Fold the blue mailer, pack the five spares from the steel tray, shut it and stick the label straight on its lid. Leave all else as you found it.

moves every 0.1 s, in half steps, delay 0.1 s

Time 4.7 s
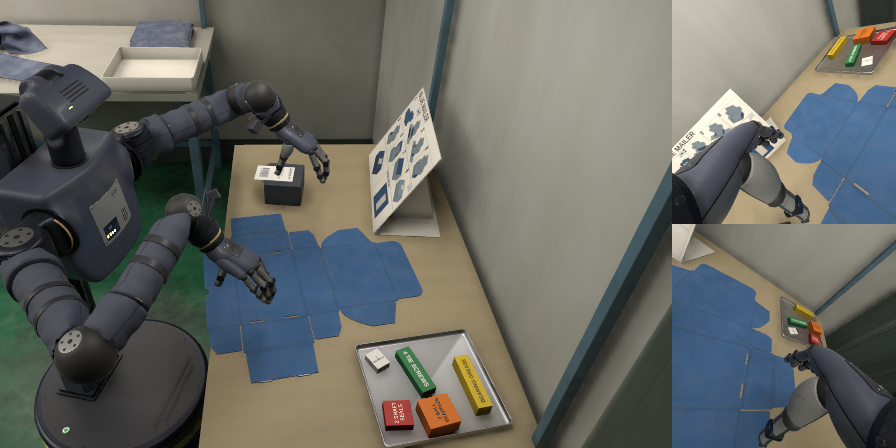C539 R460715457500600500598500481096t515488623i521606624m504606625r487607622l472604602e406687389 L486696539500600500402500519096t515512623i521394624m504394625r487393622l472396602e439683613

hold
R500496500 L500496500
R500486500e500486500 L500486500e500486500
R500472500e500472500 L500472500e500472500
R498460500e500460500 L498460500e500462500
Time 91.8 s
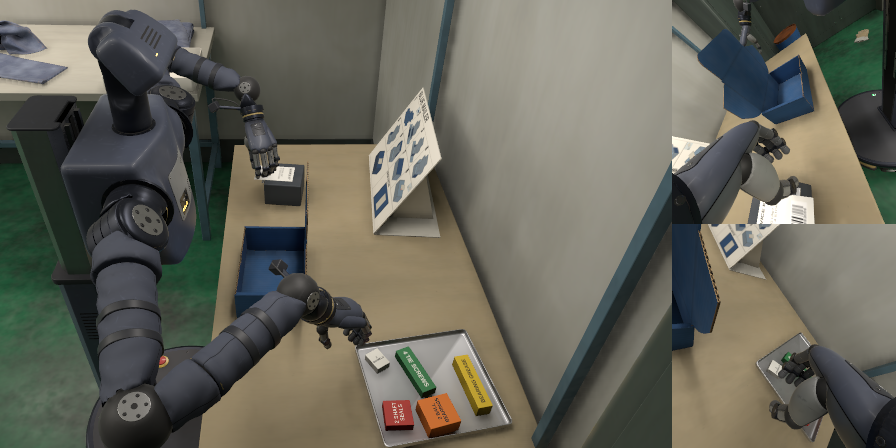C539 R510718427500600500582500557034t515522624i521572625m504571626r488572621l473574609e441670350 L453718575500600500458500591034t515477624i521428625m504429625r488428622l472426609e372648614

hold
R530504498500504500500t500495500i500504500m500505500r500505500l500505500
R560508496500510500500t500490500i500509500m500510500r500510500l500508500
R590512496500514500500
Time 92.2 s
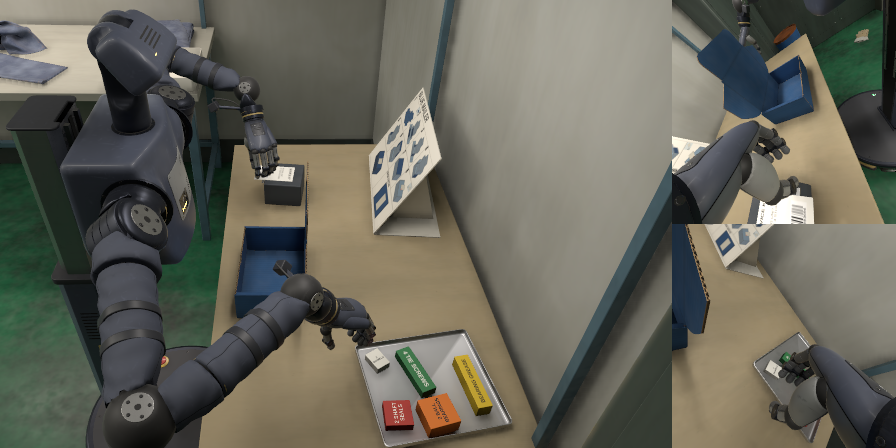C539 R514719426500600500583500555039t515520624i521574625m504574626r488575621l472577609e442672351 L453718575500600500458500591034t515477624i521428625m504429625r488428622l472426609e372648614

R609516495500518500500i500505500l500505500
R619516494500518500500l500503500
R621516494500518498500
R621514494500520498500
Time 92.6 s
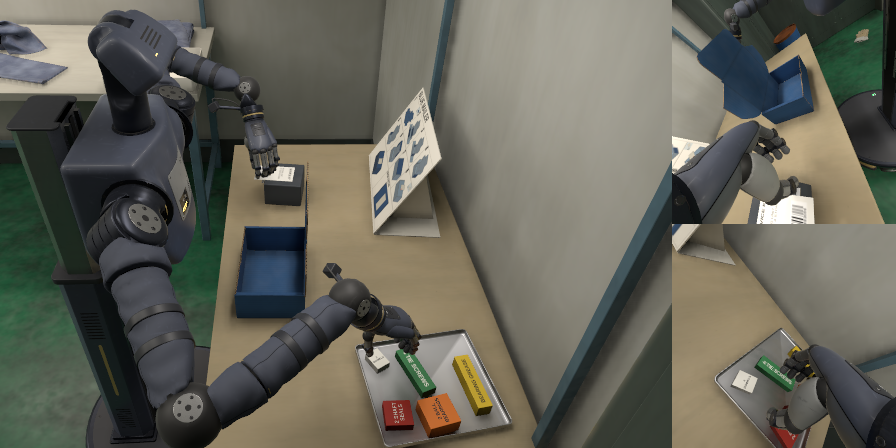C539 R538722425499600500589501545053t515513624i521581625m504581626r488582621l472583609e455682359 L453718575500600500458500591034t515477624i521428625m504429625r488428622l472426609e372648614

R619516494498520498500
R621516494498520498500e572510567
R621518494500520498500
R617522493500518498500
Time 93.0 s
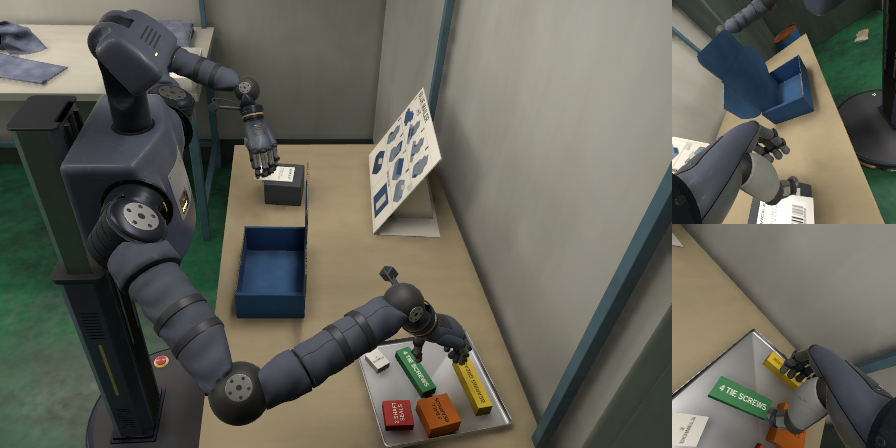C539 R563725424499600500595501531054t515512624i521581625m504581626r488582621l472584609e471687373 L453718575500600500458500591034t515477624i521428625m504429625r488428622l472426609e372648614

R605532493498516498500
R572546495498512498500
R536554498
R512540497498504496500
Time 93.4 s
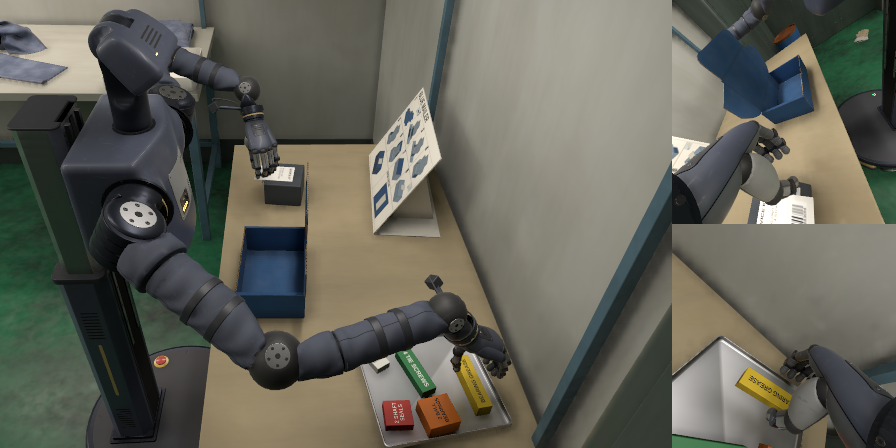C539 R582734423498600500598501522054t515512624i521581625m504581626r488582621l472584609e484687389 L453718576500600500458500591034t515477624i521428625m504429625r488428622l472426609e372648614

hold
R500500498500500498500
hold
hold
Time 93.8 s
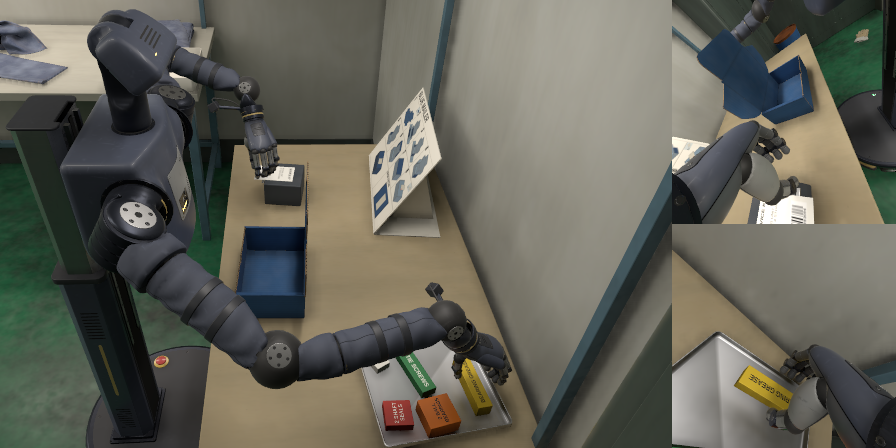C539 R583737423500600500598500521054t515512624i521581625m504581626r488582621l472584609e484689391 L453718575500600500458500591034t515477624i521428625m504429625r488428622l472426609e372648614

R500500500
hold
R500510498t500506500i500495500m500495500r500495500l500495500
R502530494
R504542494i500495500m500494500r500495500l500495500
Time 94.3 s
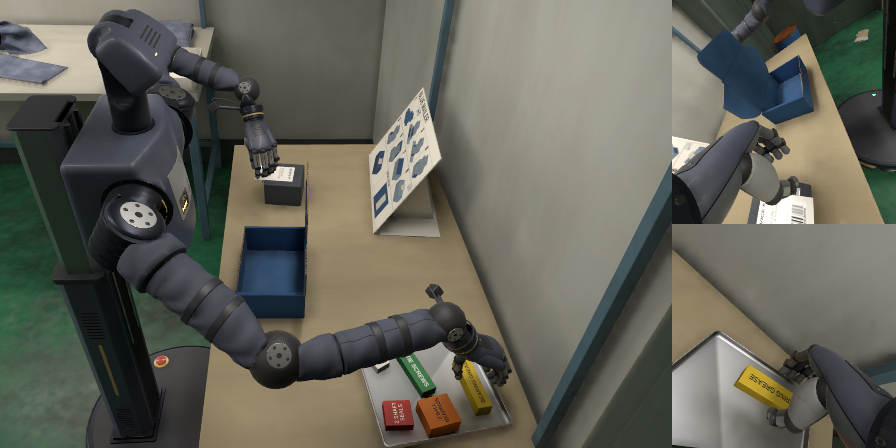C539 R583738423500600500598500521048t515515624i521578625m504579626r488580621l472581609e484689391 L453718575500600500458500591034t515477624i521428625m504429625r488428622l472426609e372648614

R502542496t500504500i500495500m500494500r500495500l500495500
R500528500i500495500m500494500r500495500l500495500
R500512502t500503500i500495500m500494500r500496500l500495500
R500502500t500503500i500495500m500494500r500496500l500495500
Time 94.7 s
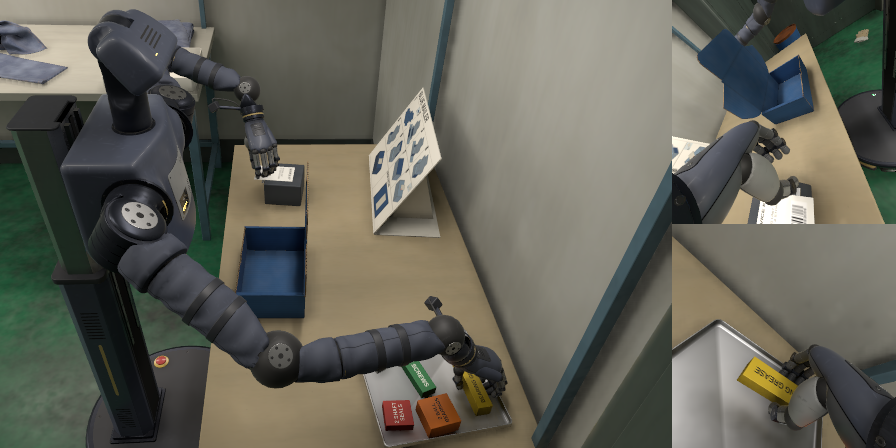C539 R583746422500600500598500521036t515520624i521572625m504571626r488573621l472574609e484692393 L453718575500600500458500591034t515477624i521428625m504429625r488428622l472426609e372648614

Rt500504500i500495500m500494500r500496500l500495500
Rt500504500i500495500m500494500r500496500l500495500
Rt500499500i500494500m500500499r500496500l500495500
Rt500505499i500497499m500497499r500493500l500493500
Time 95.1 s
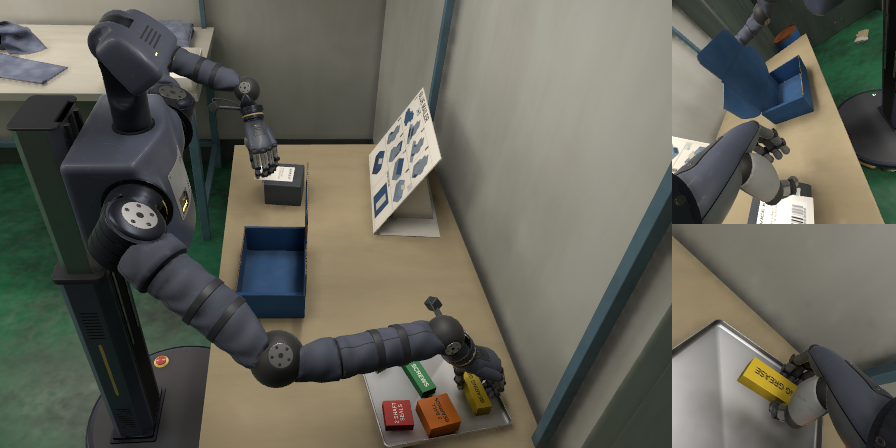C539 R583746422500600500598500521029t515522624i521566626m504566626r488568621l472568609e484692393 L453718575500600500458500591034t515477624i521428625m504429625r488428622l472426609e372648614

Rt501518496i500493498m500495498r500493500
Rt502529491i499488495m501492497l500497500
Rt502532489i499485495m501491497r500496499l501498500
R500488500i499484495m501490497r500496499
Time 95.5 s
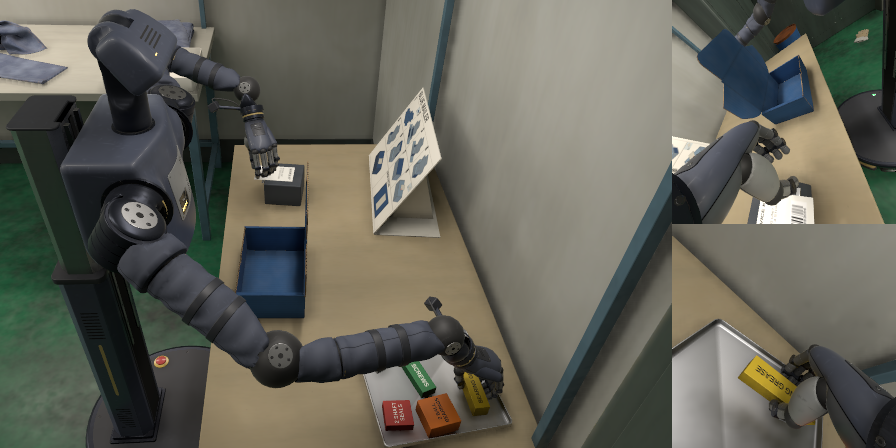C539 R583746422500600500598500521026t517524624i521566625m504565625r487564622l472563609e484692393 L453718575500600500458500591034t515477624i521428625m504429625r488428622l472426609e372648614

R500468500i500483495r500495498l501498499
R500442500m500490496
R500424502t499530490i500482494
R500424500e507468484
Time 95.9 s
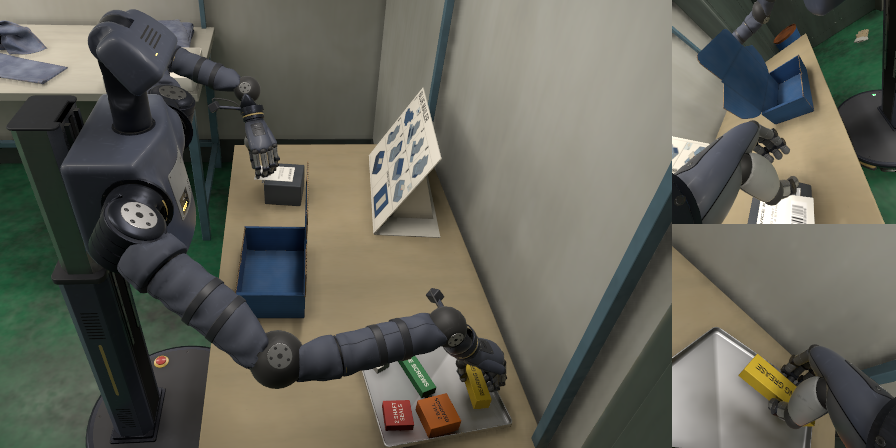C539 R583736422500600500598500521026t518524624i521566626m504564625r487563621l472561609e484689391 L453718575500600500458500591034t515477624i521428625m504429625r488428622l472426609e372648614

R500436500r501497499l500501500e507470486
R500460500
R500482500
hold
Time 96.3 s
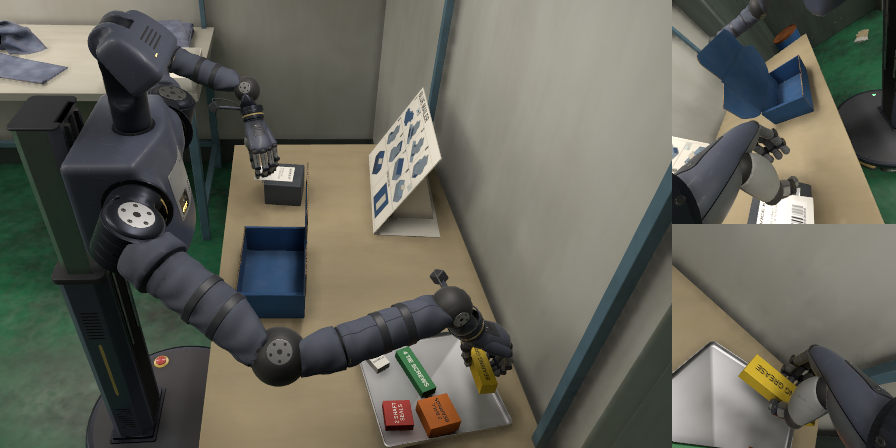C539 R583727422500600500598500521026t517524624i521566625m504564625r488563621l472562609e485685389 L453718575500600500458500591034t515477624i521428625m504429625r488428622l472426609e372649614

hold
B499500500
Rt498531489i499483494l500499500 B490500500
B476500500
B464500499
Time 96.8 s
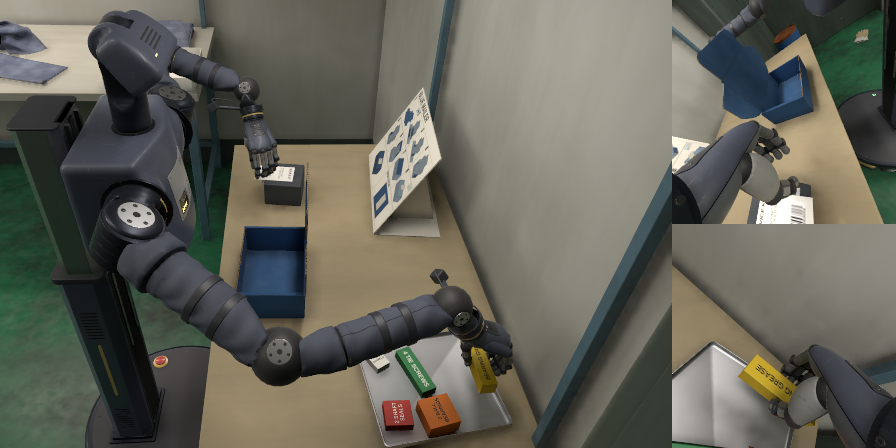C539 R583727422500600500598500521026t517524624i521566625m504564625r488563621l472562609e484684389 L452718575500600500458500591034t515477624i521428625m504429625r488428622l472426609e370649614

B461500499
B469500499
B484500499
hold
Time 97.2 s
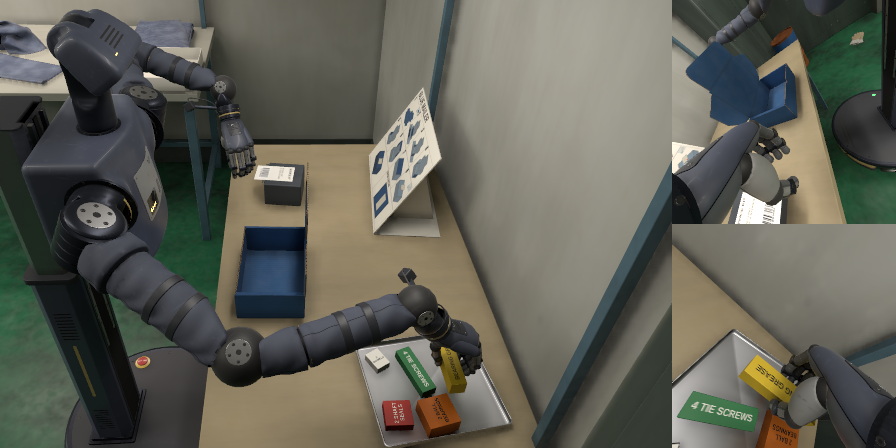C539 R565725421501600500598499521026t517524624i520566625m504564625r488563621l472562609e468685387 L435717574501600500458500591034t515477624i521428625m504429625r488428622l472426609e355648612

Rt497530489l501499500
R502502500
hold
hold
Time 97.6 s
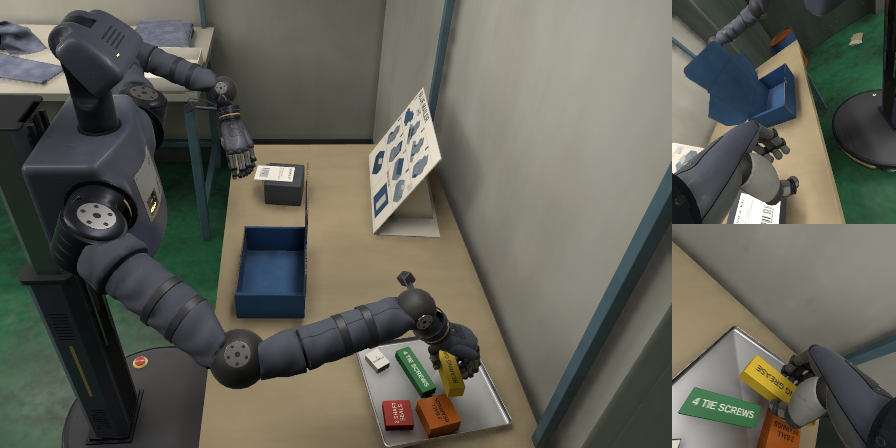C539 R567727420500600500598500521026t516524624i520565625m504564625r488563621l472562609e468685387 L437718574500600500459500591034t515477624i521428625m504429625r488428622l472426609e355649613

hold
hold
hold
hold
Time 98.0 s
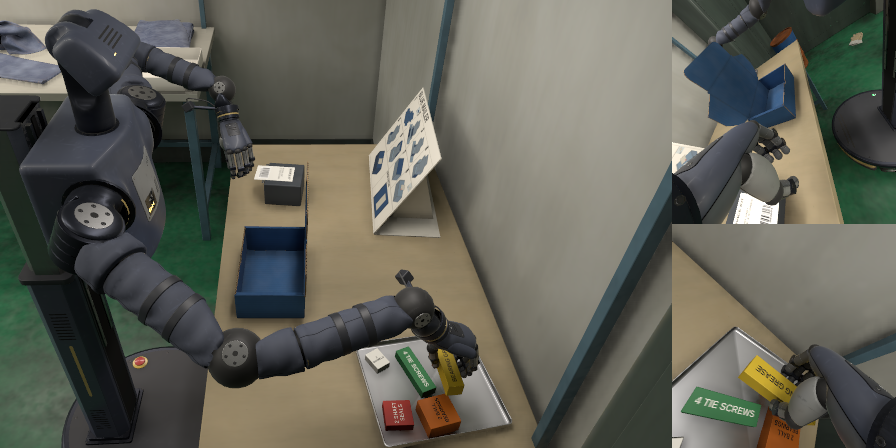C539 R566727421500600500598500521026t516524624i520565625m504564625r488564621l472562609e468685387 L436718574500600500458500591034t515477624i521428625m504429625r488428622l472426609e355649612

R468498506500492500500
R433500510500482500500
R403500514500472502500
R385500517500468502500
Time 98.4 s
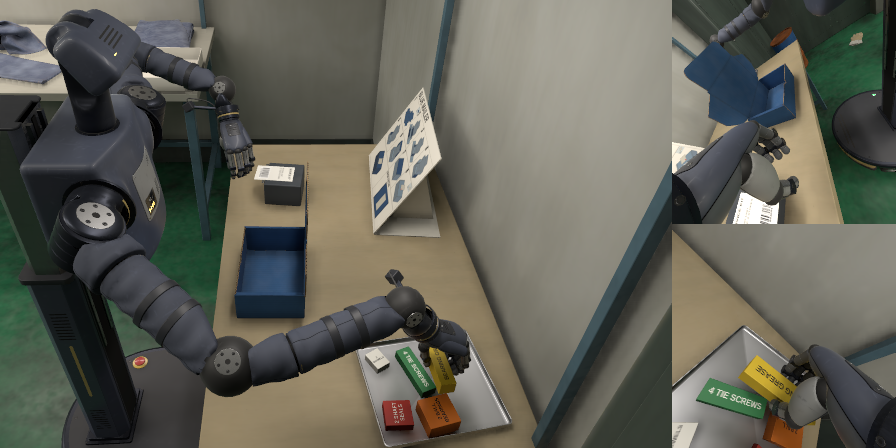C539 R560727422500600500596500527026t516524624i520565625m504564625r488564621l472562609e464686382 L436718574500600500458500591034t515477624i521428625m504429625r488428622l472426609e355649612

R373500518500464502500
R371500518500462502500
R371498516500462502500e430480435
R371500514502460502500e430472439
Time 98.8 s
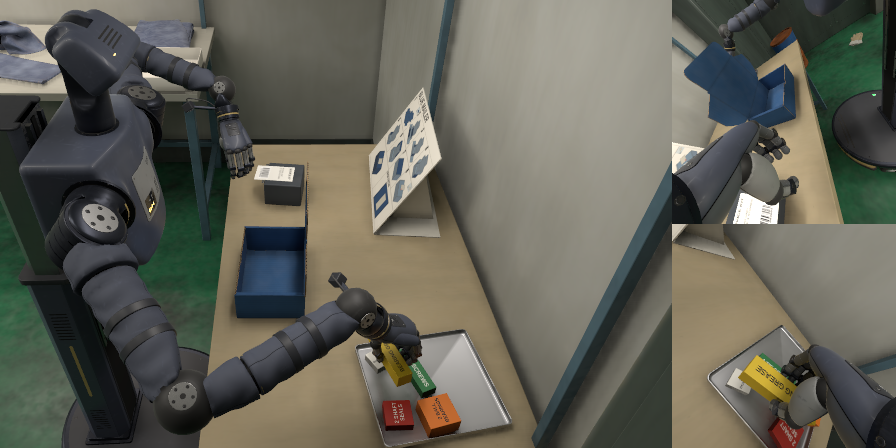C539 R534726425500600499587500550026t516524624i520565625m504564625r488564621l472562609e449687367 L436718574500600500458500591034t515477624i521428625m504429625r488428622l472426609e355649613

R371500514502460502500e429468443
R371498514502458500500
R371496514504456500500
R371496516504454500500
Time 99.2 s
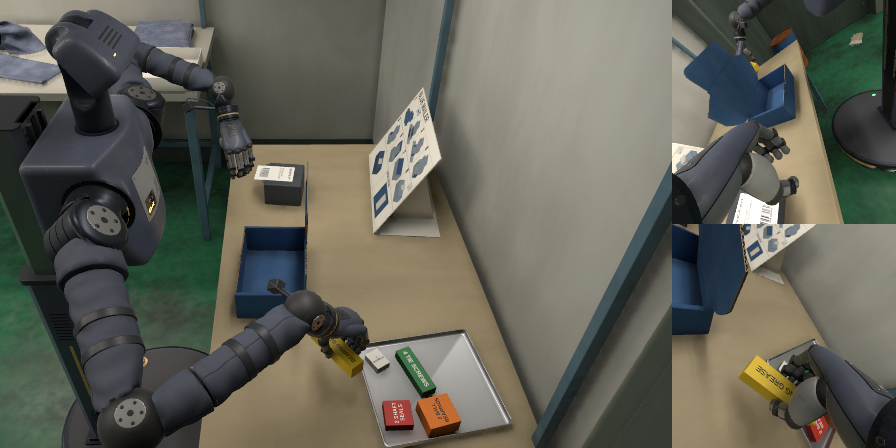C539 R507726428501600499568500573026t516524624i520565625m504564625r488564621l472562609e434681355 L436718574500600500458500591034t515477624i521428625m504429625r488428622l472426609e355649612

R372494522506452498500
R378490534508450499500
R394488557508450499500t497530490i500484495
R415486583506452500500
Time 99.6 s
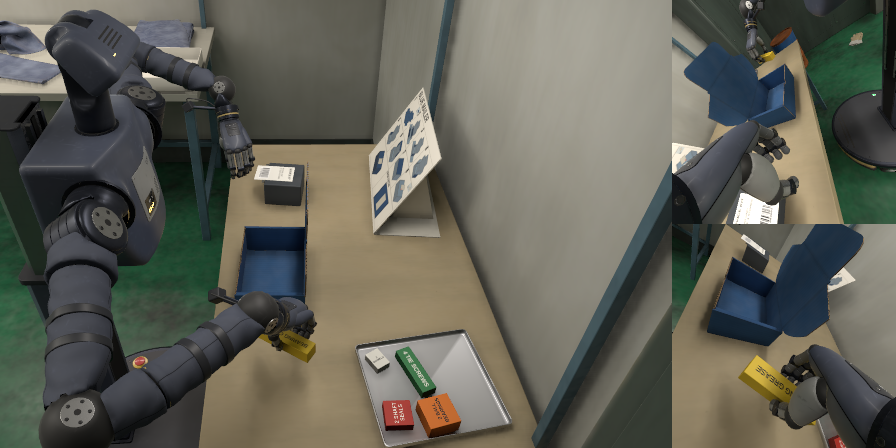C539 R481725433502600504540496592026t516524624i520565625m504564625r488564621l472562609e421671348 L436718574500600500458500591034t515477624i521428625m504429625r488428622l472426609e355649612

R443488607504460500500
R470488618502468500500
R490488626500476502500e617586590
R502488628496482502500
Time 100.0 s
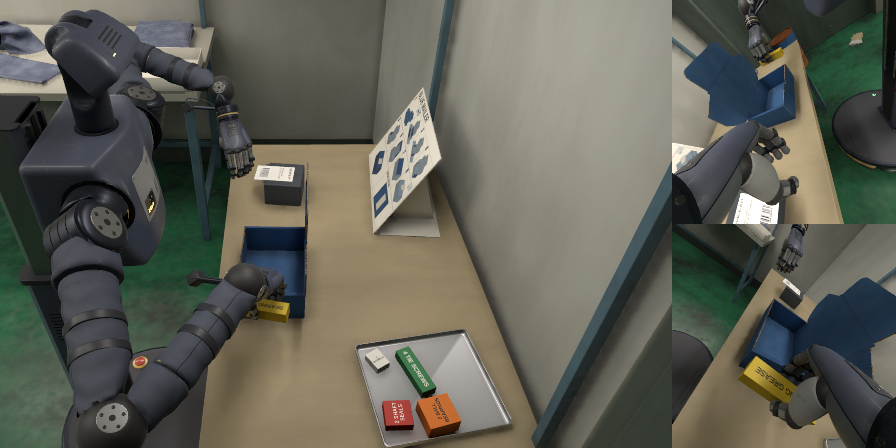C539 R467722454501600507511493599026t515523624i521565625m504564625r488564621l472563609e433684355 L436718574500600500458500591034t515477624i521428625m504429625r488428622l472426609e355649612

R508490629494486500500
R510492629496490500500
R512496627496492500500
R511508617494492500500
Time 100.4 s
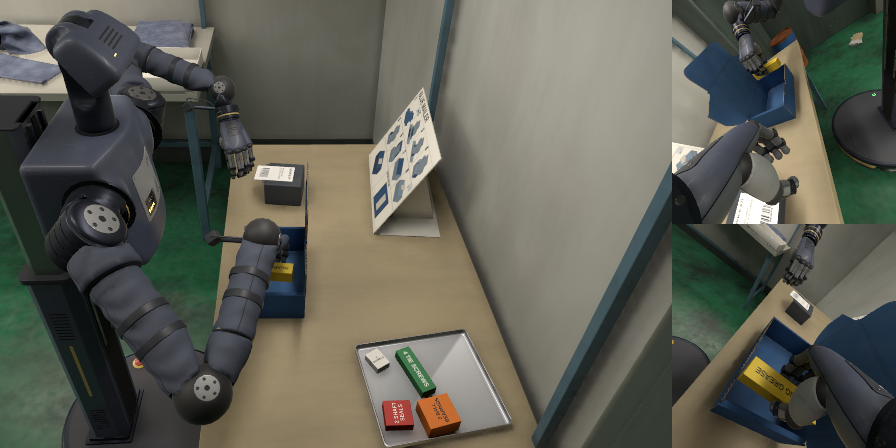C539 R469721481500600503500497600026t515523624i521565625m504564625r488564621l472563609e457696381 L436718574500600500458500591034t515477624i521428625m504429625r488428622l472426609e355649612

R507544579
R504580538
R501596508
R500590498t498531489i500486495m501491497l500498500
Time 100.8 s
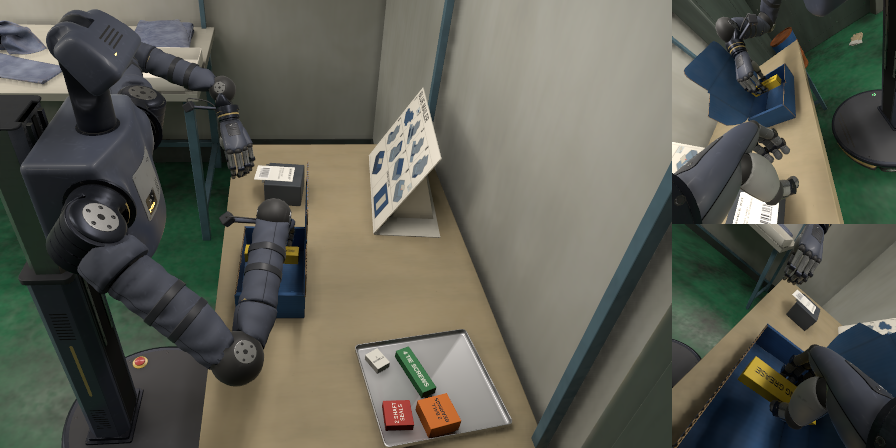C539 R470729499500600500496500600026t515523624i521565625m504564625r488564621l472563609e464702399 L436718574500600500458500591034t515477624i521428625m504429625r488428622l472426609e355649612

R500572496
R498548500
R498524500
Rt499531489i499486496l501497499
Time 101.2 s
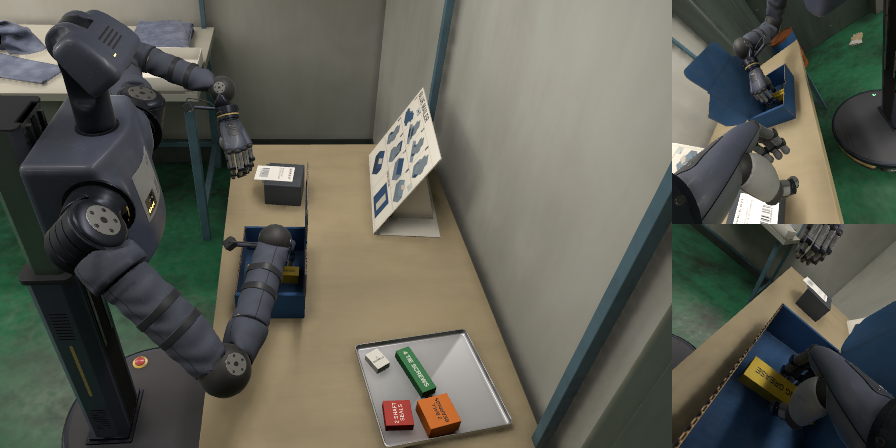C539 R471745499500600501496499600026t515523624i521564625m504564625r488564622l472563610e459708398 L436718574500600500458500591034t515477624i521428625m504429625r488428622l472426609e355649612

hold
hold
hold
hold
